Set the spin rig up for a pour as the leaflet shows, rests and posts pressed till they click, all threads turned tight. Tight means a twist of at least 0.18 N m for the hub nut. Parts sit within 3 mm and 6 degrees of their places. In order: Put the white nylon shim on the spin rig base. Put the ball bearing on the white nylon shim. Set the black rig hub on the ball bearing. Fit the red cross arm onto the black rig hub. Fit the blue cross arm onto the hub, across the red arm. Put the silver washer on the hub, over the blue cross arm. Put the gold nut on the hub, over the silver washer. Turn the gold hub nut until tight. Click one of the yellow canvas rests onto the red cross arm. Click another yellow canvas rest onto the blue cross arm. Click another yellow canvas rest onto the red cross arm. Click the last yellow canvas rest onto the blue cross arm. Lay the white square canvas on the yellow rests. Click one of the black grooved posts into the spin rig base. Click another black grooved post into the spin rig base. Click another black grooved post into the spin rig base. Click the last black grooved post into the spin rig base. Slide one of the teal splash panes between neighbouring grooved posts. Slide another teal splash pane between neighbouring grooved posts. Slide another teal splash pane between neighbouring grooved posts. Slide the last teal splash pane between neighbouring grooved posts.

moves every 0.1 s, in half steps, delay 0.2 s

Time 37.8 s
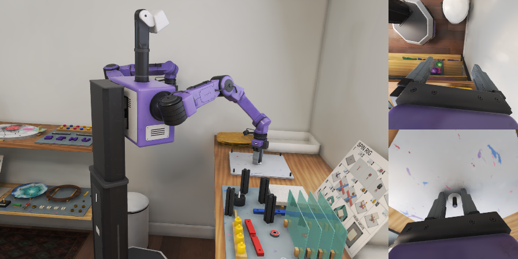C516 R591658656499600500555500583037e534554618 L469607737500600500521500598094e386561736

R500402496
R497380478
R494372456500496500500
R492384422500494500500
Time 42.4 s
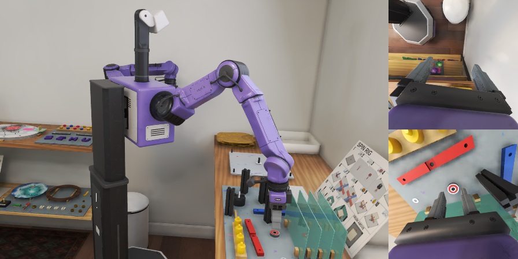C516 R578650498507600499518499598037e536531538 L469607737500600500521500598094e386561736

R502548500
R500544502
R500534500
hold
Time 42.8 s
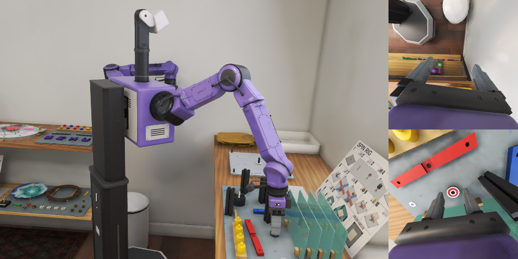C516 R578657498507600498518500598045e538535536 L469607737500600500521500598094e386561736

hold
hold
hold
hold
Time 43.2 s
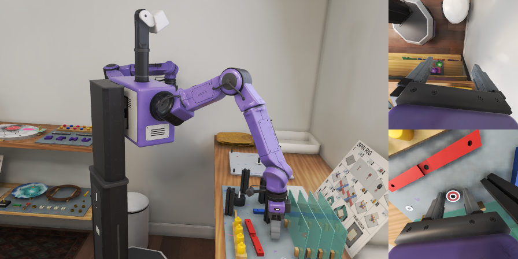C516 R578659499507600498518500598045e539537535 L469607737500600500521500598094e386561736

R500500500500500500460
R500500500500500500460
R500500500500500500460
R500500500500500500490
R500492500500500500490
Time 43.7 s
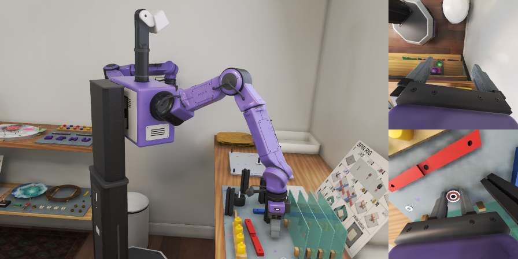C516 R578659499507600498518500598030e539537535 L469607737500600500521500598094e386561736

R500476500500500500490
R500446500
R500408500
R500378502
R498358504
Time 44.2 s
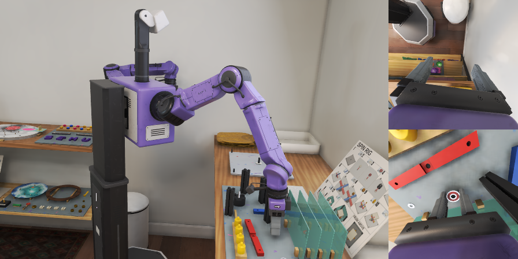C516 R578653499507600498518500598030e537533537 L469607737500600500521500598094e386561736

R501360522
R505376552
R509406590
R512436622
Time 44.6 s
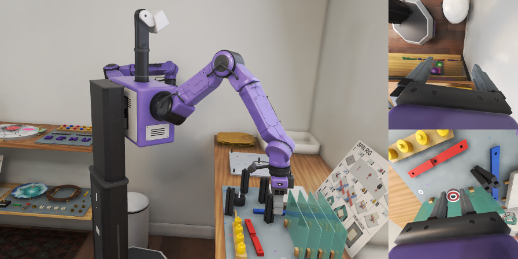C516 R578633501507600498518500598030e530521545 L469607737500600500521500598094e386561736

R516464645e485464603
R516482657
R517494661
R517500661
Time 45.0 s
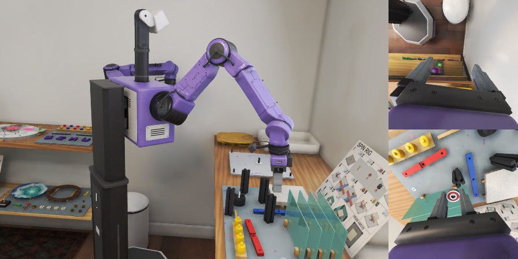C516 R580624520507600498518501598030e527514560 L469607737500600500521500598094e386561736

R517502661
R517502663
R515502663
R517502663
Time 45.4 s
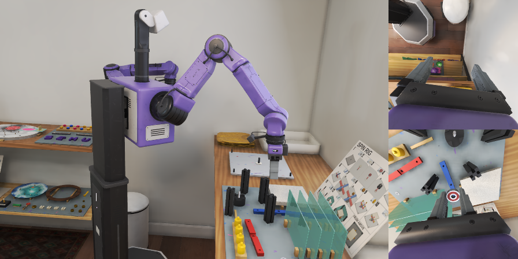C516 R582624544507600498518501598030e525512575 L469607737500600500521500598094e386561736

R517502663
R517502663e481516591
R517502663
R517502663502502500500
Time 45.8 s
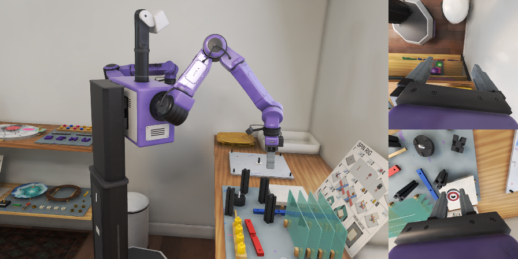C516 R584624565507600498518501598030e522512585 L469607737500600500521500598094e386561736

R517502663
R517502663
R517504663e491526553
R517504663e502524536
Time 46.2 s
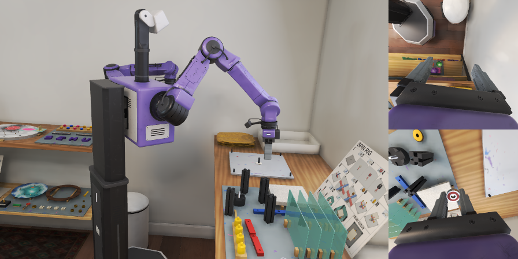C516 R587624589507600498519501598030e519515598 L469607737500600500521500598094e386561736

R517506663e511524525
R517508661e521528517
R516512659e527538523
R516520659e534548528
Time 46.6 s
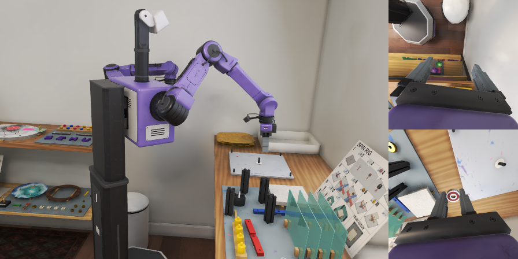C516 R589625617507600498519501598030e519520606 L469607737500600500521500598094e386561736

R516534655e540562534
R516550649e548576536
R515568631e546586538
R511582604
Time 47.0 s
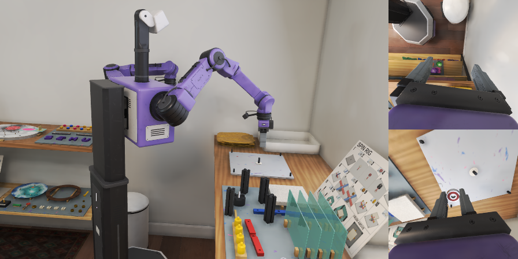C516 R591629640506600498519501598030e524529611 L469607737500600500521500598094e386561736

R508584570
R504572540502500500500
R501552520
hold
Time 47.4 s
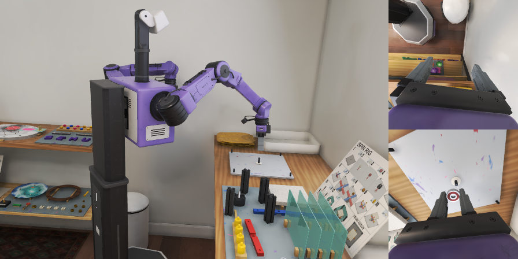C516 R593641654507600498519501598030e529541616 L469607737500600500521500598094e386561736

hold
hold
hold
hold
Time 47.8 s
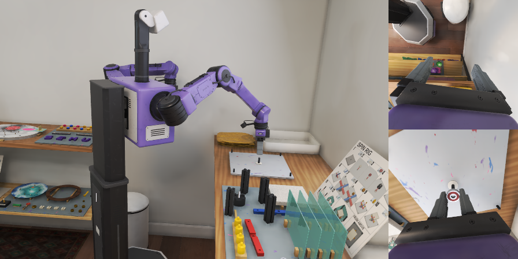C516 R593645655507600498519500598030e530544617 L469607737500600500521500598094e386561736

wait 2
R502510498
R502520498
R502528498500502498500
R502528498
R500524500
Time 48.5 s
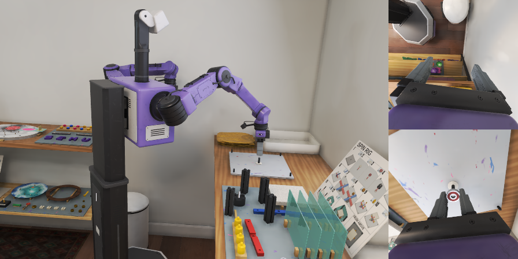C516 R593646655506600498519500598030e531545617 L469607737500600500521500598094e386561736

R500520500
R500518500
R500516500
hold
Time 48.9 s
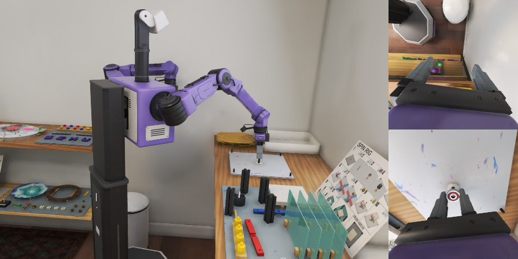C516 R593650655507600498520500598030e531547618 L469607737500600500521500598094e386561736

hold
hold
hold
R500510498
R500518498
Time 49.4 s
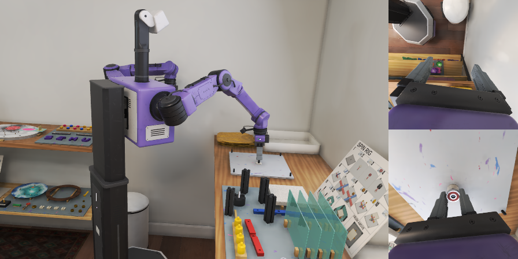C516 R593652655507600498520500598030e532548618 L469607737500600500521500598094e386561736

R500526498
R500528500
R500526500
R500520500
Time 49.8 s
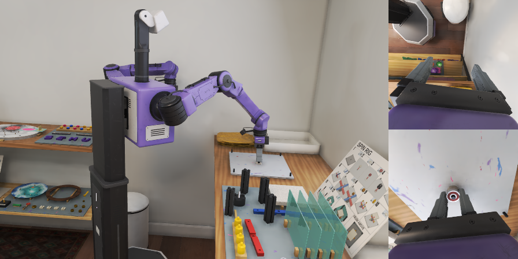C516 R593655655507600498520500598030e532550618 L469607737500600500521500598094e386561736

hold
R500506500
hold
hold
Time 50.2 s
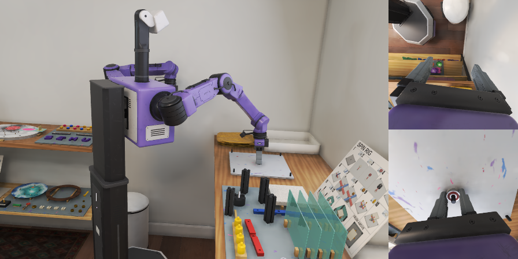C516 R593657655507600498520500598030e533552619 L469607737500600500521500598094e386561736

R500502500500500500514
hold
hold
hold
R500498498
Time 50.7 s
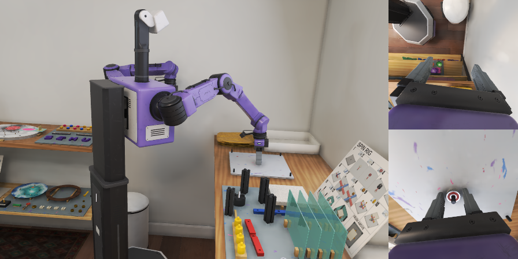C516 R593657655507600498520500598044e533552619 L469607737500600500521500598094e386561736

R500484498
R500466498
R500432500
R500402498
R499376486
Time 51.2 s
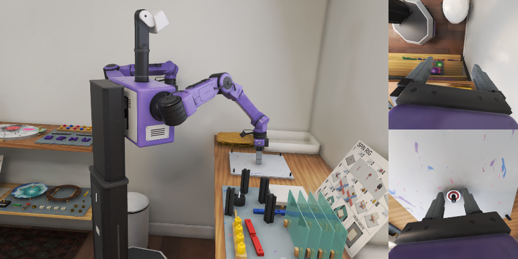C516 R593655655508600498520500598044e532549618 L469607737500600500521500598094e386561736

R500366466500500502500
R501376434
R501396402500498504500
R497422376
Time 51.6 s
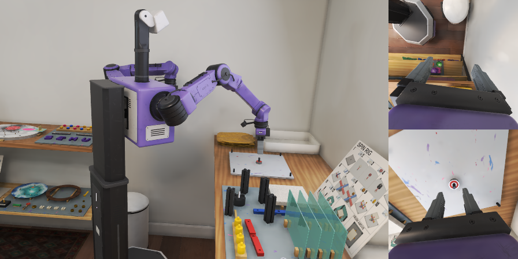C516 R593640653508600499520500598044e529540616 L469607737500600500521500598094e386561736

R493444358
R484464351500500504500
R478478347500500504500
R472488345
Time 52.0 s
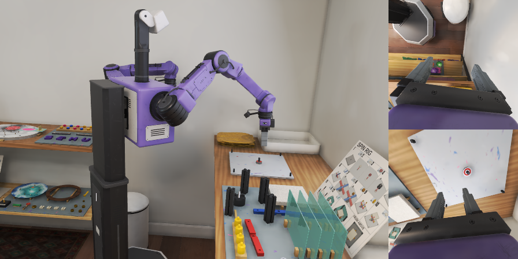C516 R593625635507600499519500598044e526523603 L469607737500600500521500598094e386561736

R466496346500500504500
R460500346500500504500
R452500348
R444500351498500504500
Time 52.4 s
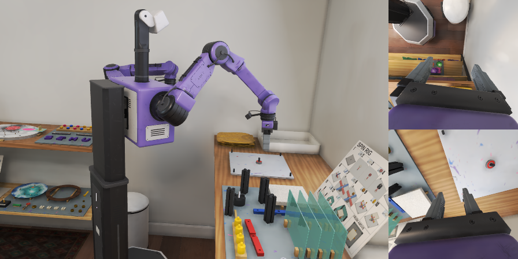C516 R590623612505600500519499598044e523515590 L469607737500600500521500598094e386561736

R436500355498500504500
R430502357498498504500
R425504362500498504500
R417510366500498504500
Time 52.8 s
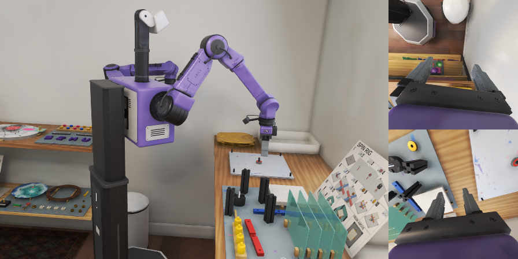C516 R582623589504600500519500598044e519509578 L469607737500600500521500598094e386561736

R411516371500500504500
R405528377
R404540385498500504500e480492461
R407564399e506504466
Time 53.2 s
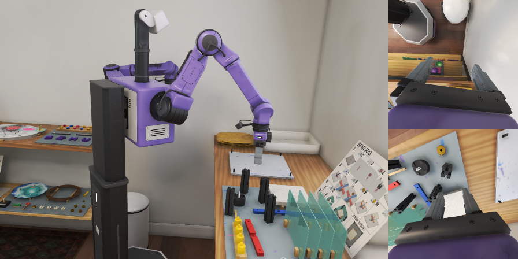C516 R572624571502600500518499598044e515506569 L469607737500600500521500598094e386561736

R415584414498500504500e534518466
R435600439
R458604462
R479588479
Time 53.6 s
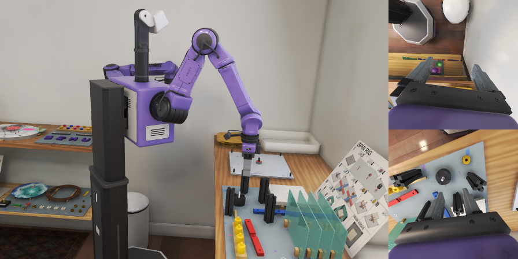C516 R557633554501600501518499598044e516507560 L469607737500600500521500598094e386561736

R491566490
R496538496
hold
R498506500
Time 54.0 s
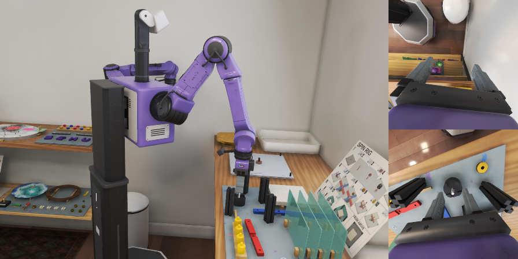C516 R553646550500600500518500598044e524512557 L469607737500600500521500598094e386561736

hold
hold
hold
hold
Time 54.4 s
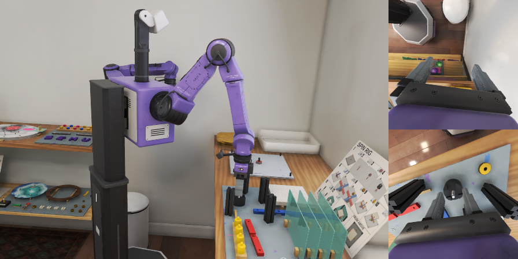C516 R553648550500600500518500598044e526514557 L469607737500600500521500598094e386561736

R500514500500502500524
R500530500500504500500
R502544500
R502550500500504500500
R502544500
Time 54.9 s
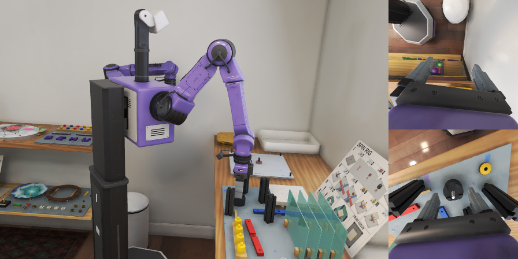C516 R553649550500600500519500598068e528515557 L469607737500600500521500598094e386561736

R500536500
hold
hold
R500504500
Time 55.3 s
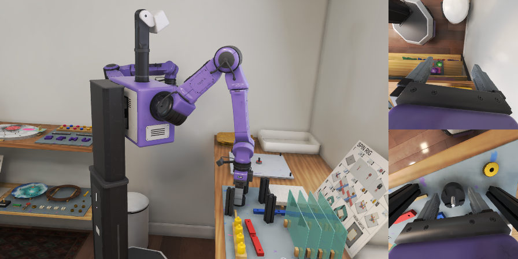C516 R553657550500600500521500598068e534520555 L469607737500600500521500598094e386561736

hold
hold
hold
R500500500500500500460
R500500500500500500460
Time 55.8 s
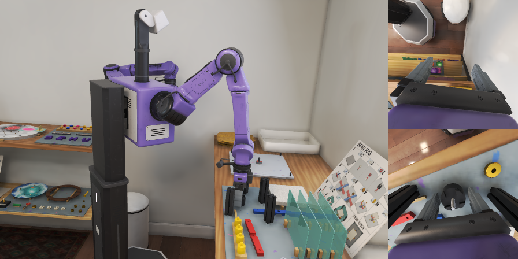C516 R553658550500600500521500598068e535521555 L469607737500600500521500598094e386561736

R500500500500500500460
R500500500500500500490
R500496500500500500490
R500484500500500500490
R500462500
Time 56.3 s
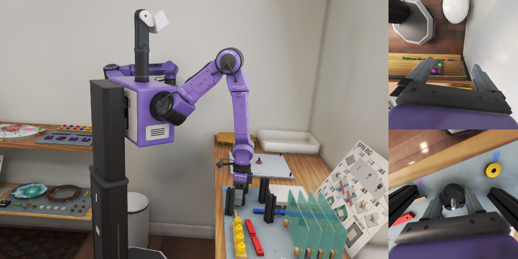C516 R553658550500600500521500598053e535521555 L469607737500600500521500598094e386561736

R500426500
R502392502
R511368511
R527360525
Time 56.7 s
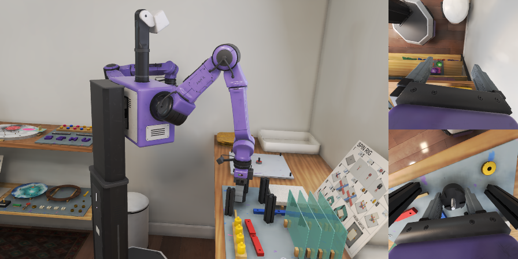C516 R553650550500600500520500598053e528515557 L469607737500600500521500598094e386561736

R551374549
R574396572
R589424595
R596446611500498500500
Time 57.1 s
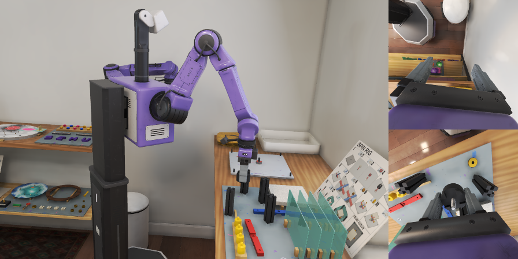C516 R559630556500600500521500598053e513505565 L469607737500600500521500598094e386561736

R595466623
R591478631502498500500
R585490640
R580496644502498500500
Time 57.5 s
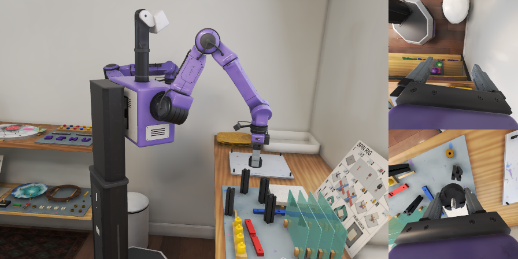C516 R573623573500600499520501598053e516507575 L469607737500600500521500598094e386561736

R572500648
R564500653
R556500655
R548500658
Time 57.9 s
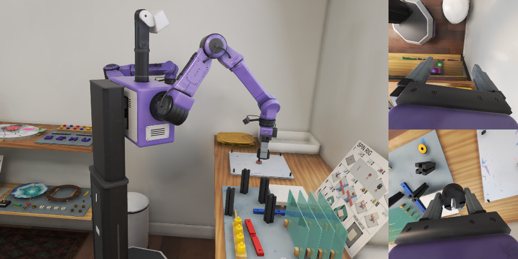C516 R584622594500600499519501598053e522512586 L469607737500600500521500598094e386561736

R542502658502498500500
R534506660
R529510661
R521518661
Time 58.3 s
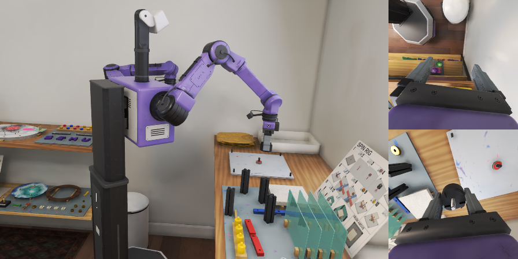C516 R591622618500600499519501598053e525519597 L469607737500600500521500598094e386561736

R512530660502498498500
R506542652
R501558628
R497566598
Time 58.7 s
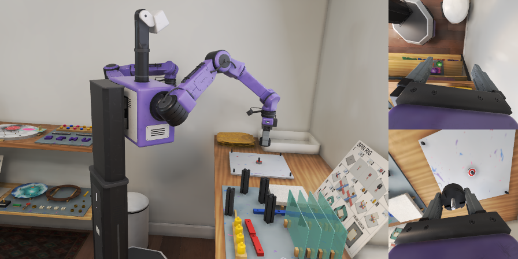C516 R593626642500600499518501598053e528530608 L469607737500600500521500598094e386561736

R497564562
R498552534502500500500
R499534514
R500518506
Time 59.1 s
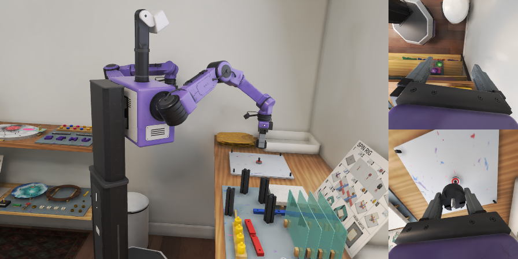C516 R593634654500600499518501598053e530538614 L469607737500600500521500598094e386561736

hold
hold
hold
hold
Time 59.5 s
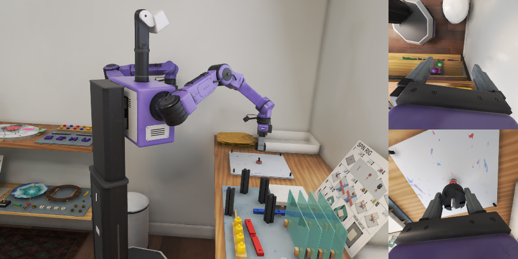C516 R593638655500600500518500598053e531542615 L469607737500600500521500598094e386561736

hold
R500510498
R500524498
R500542498500500498500
R500552498
R500552500
R500544500
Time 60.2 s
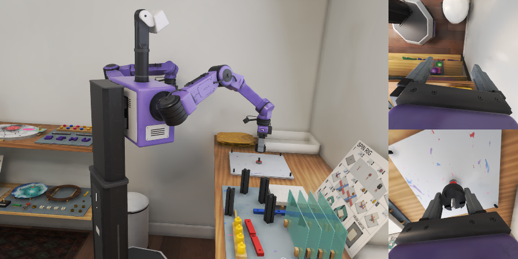C516 R593640655500600500518500598053e532543615 L469607737500600500521500598094e386561736

R500532500
R500526500
R500518500
R500516500
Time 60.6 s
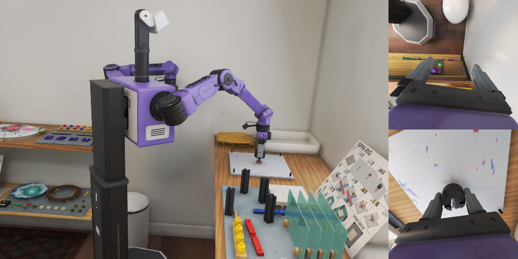C516 R593648655501600500518500598053e533547616 L469607737500600500521500598094e386561736

hold
hold
hold
hold
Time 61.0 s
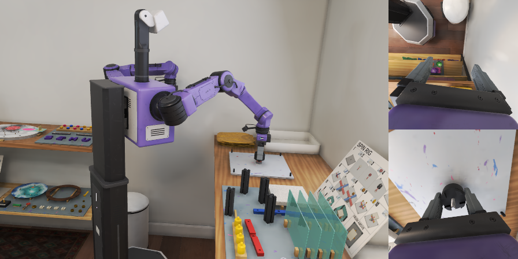C516 R593650655501600500518500598053e534549617 L469607737500600500521500598094e386561736

R500508498
R500516498
R500522498
R500520500
R500514500
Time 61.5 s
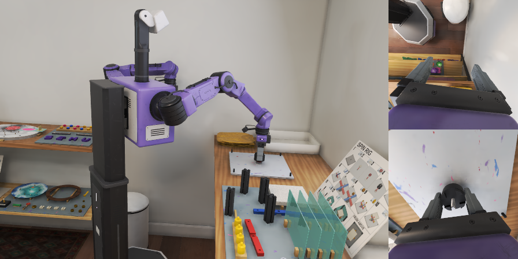C516 R593652655501600500518500598053e534550617 L469607737500600500521500598094e386561736

hold
hold
hold
R500504500500500500513
hold
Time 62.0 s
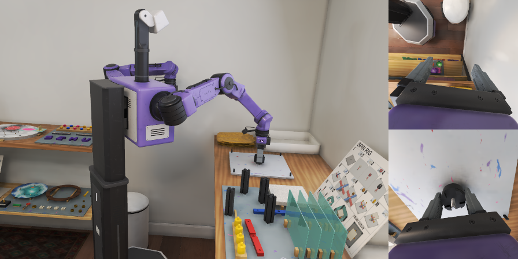C516 R593654655501600500518500598053e534551617 L469607737500600500521500598094e386561736

hold
hold
R500496498
R500484498
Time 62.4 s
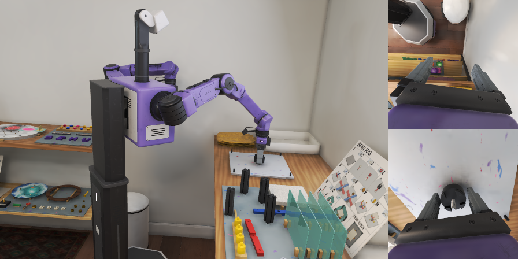C516 R593654655501600500518500598066e534552617 L469607737500600500521500598094e386561736

R500464498
R500430498
R497400490500502500500
R492380468500508500500
